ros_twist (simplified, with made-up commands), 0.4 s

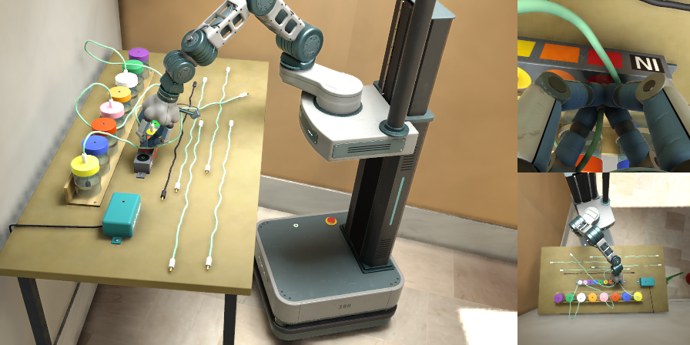R 657 37 68, 36 -4 -93, 74 62 26, 4, tips 0 -9 155, 8 0 155, 0 13 157, -18 0 158. Base. Camera 730 1456 1049, -22 -76 -61, -97 23 6

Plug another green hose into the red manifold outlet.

twist: {linear: {x: 0.004, y: -0.001, z: 0.003}, angular: {x: 0.00, y: 0.00, z: 0.00}}
gripper: {position: 0.000}
thumb: {thumb_x: 0.000, thumb_y: -0.033, thumb_z: 0.018}
index: {index_x: 0.044, index_y: 0.000, index_z: 0.030}
middle: {middle_x: 0.000, middle_y: 0.043, middle_z: 0.030}
ring: {ring_x: -0.041, ring_y: 0.000, ring_z: 0.031}
cmd_vel: {linear: {x: 0.000, y: 0.000}, angular: {z: 0.000}}
